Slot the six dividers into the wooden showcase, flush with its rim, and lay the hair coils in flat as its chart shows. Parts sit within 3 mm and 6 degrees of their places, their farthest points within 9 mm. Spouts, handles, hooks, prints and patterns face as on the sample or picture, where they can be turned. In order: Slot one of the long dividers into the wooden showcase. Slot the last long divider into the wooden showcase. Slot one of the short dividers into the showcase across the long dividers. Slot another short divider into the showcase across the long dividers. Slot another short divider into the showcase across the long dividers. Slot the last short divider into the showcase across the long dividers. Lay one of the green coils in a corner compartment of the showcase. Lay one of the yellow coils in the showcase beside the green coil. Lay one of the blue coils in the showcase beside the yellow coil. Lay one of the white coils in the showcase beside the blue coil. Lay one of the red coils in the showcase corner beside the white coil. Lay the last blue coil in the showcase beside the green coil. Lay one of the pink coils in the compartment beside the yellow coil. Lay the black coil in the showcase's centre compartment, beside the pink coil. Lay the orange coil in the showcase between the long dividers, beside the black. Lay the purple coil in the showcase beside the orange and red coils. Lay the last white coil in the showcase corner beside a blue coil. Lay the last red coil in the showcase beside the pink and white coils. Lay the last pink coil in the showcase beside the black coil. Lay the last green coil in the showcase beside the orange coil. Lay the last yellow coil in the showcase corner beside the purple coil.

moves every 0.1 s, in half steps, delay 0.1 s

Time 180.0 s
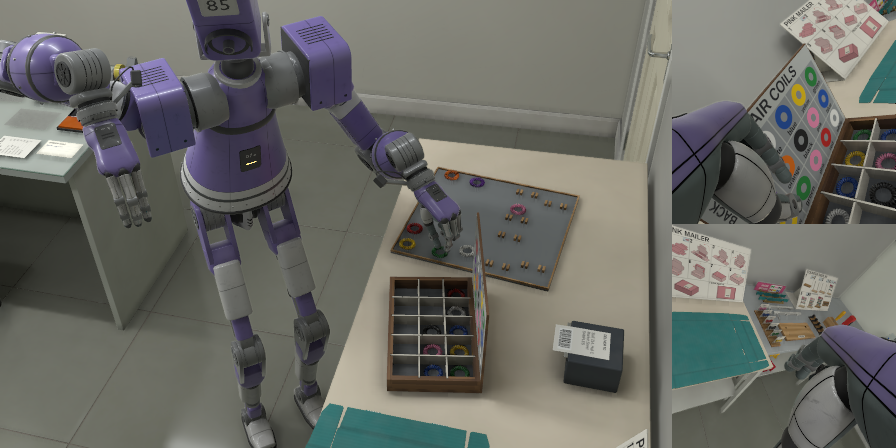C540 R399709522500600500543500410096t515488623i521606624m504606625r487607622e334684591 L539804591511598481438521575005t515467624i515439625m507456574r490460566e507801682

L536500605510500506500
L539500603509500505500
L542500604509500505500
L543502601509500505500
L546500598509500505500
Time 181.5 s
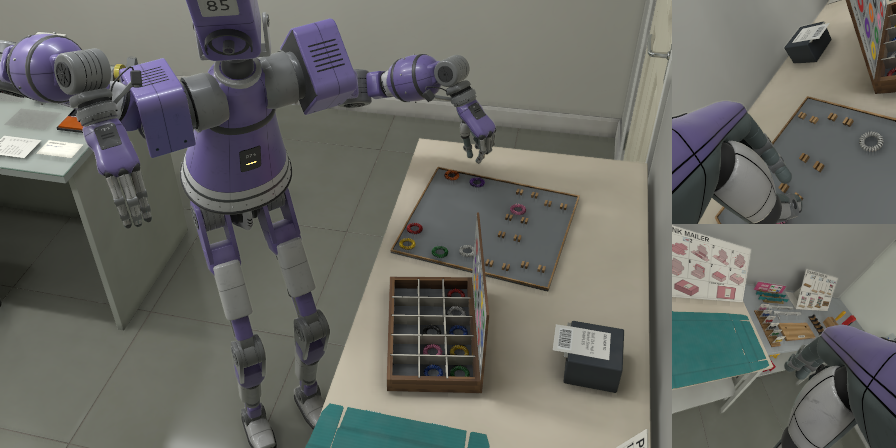C540 R399710522500600500543500410096t515488623i521606624m504606625r487607622e334684591 L567804675500600499437501578005t515467624i515439625m507456574r490460566e491781724

L481512607
L479532599
L481552589
L487574569
L491592549
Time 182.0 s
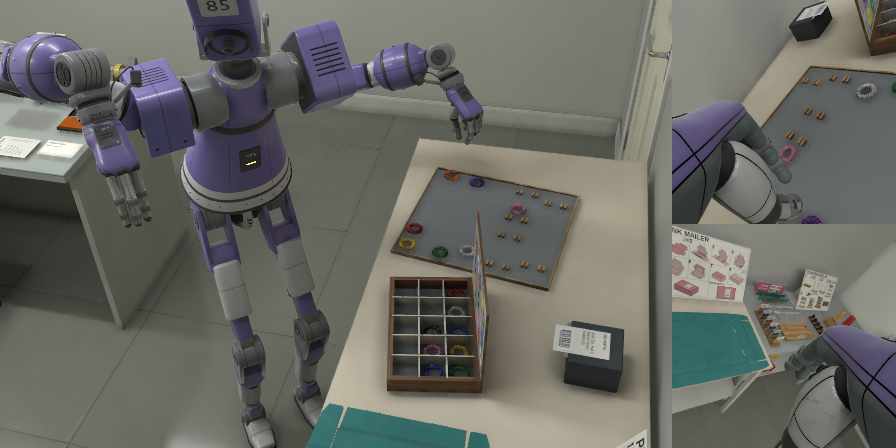C540 R399709522500600500543500410096t515488623i521606624m504606625r487607622e334684591 L563810702500600499437501578005t515467624i515439625m507456574r490460566e479779727

L494604529
L497604517
L497588508
L498570505
L501538502
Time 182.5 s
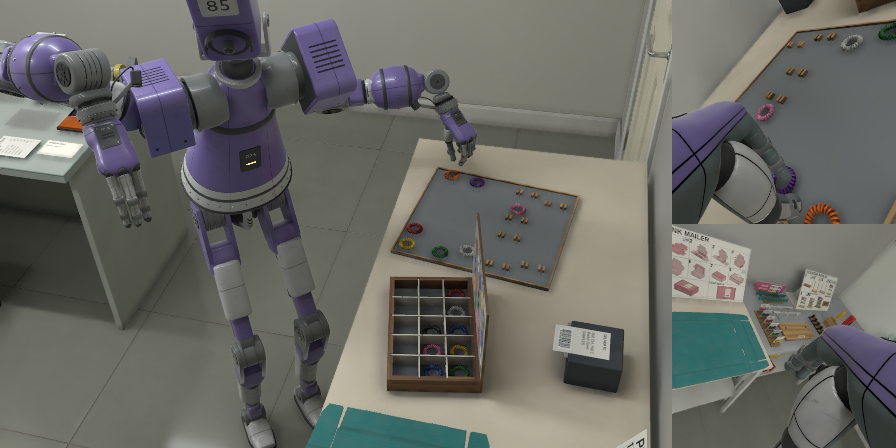C540 R399709522500600500543500410096t515488623i521606624m504606625r487607622e334684591 L562835710500600499437500578005t515467624i515439625m507456574r490460566e476785722

hold
hold
L500500500
L500502500
L498510501
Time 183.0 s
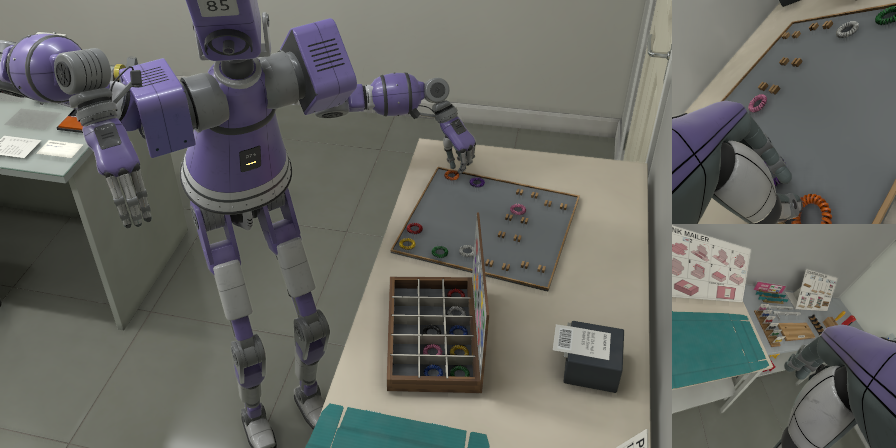C540 R399709522500600500543500410096t515488623i521606624m504606625r487607622e334684591 L562840710500600500437500578005t515467624i515439625m507456574r490460566e477787721

L496520502
L496526502
L498526501e505512487
L500522500
L500514500
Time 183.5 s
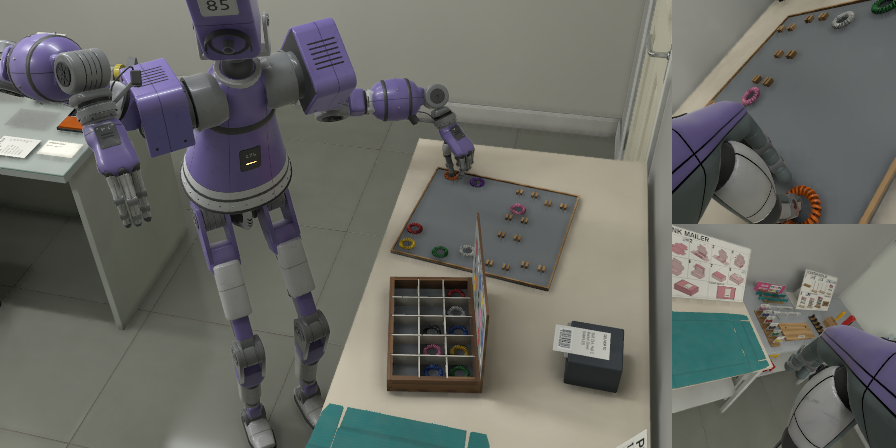C540 R399709522500600500543500410096t515488623i521606624m504606625r487607622e334684591 L561846711500600500437500578005t515467624i515439625m507456574r490460566e477788719

L500508500
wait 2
Lt500498500i500502500
Lt500496500i501504500
Li501504500
Lt500498500i500502500
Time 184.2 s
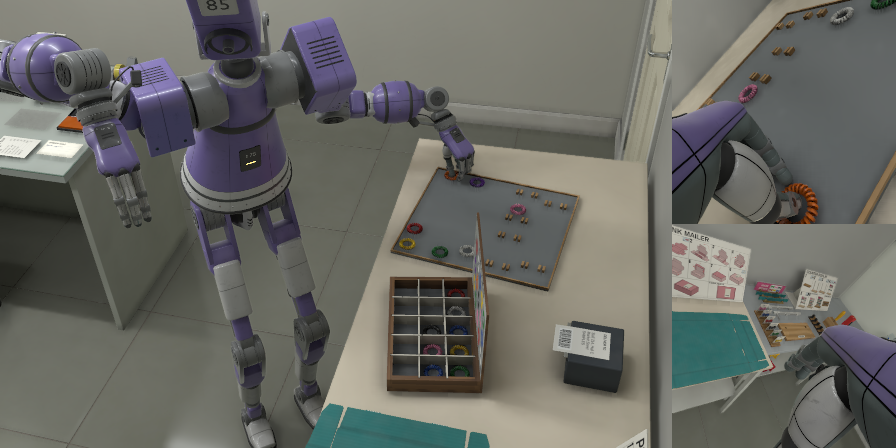C540 R399709522500600500543500410096t515488623i521606624m504606625r487607622e334683591 L561847710500600500437500578001t515465624i516441625m507456574r490460566e477789718

Lt500497499i500504499m500500499r500500499
Li500504499m500500497r500500497
Lt500497499
Lm500500497r500500497
Lm500500497r500499498
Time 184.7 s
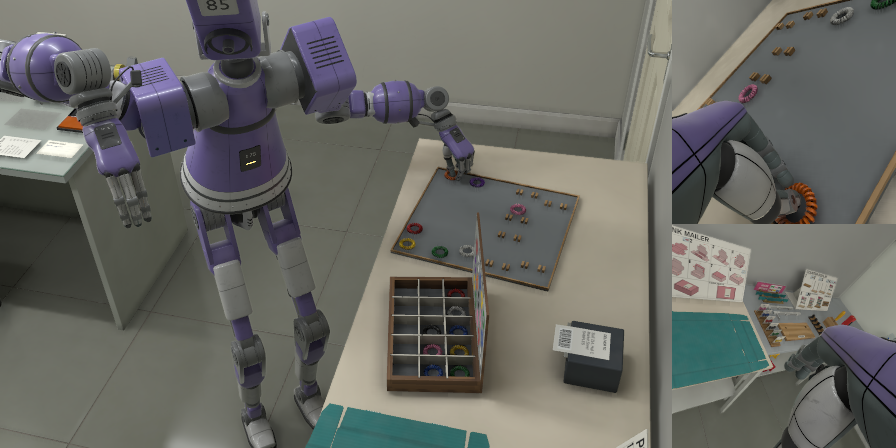C540 R399709522500600500543500410096t515488623i521606624m504606625r487607622e334683591 L561847710500600500437500578000t515463624i516444625m507456571r490460563e477789718

L500494500r500499498
L500484500
L498468501
L498458501
L500470500
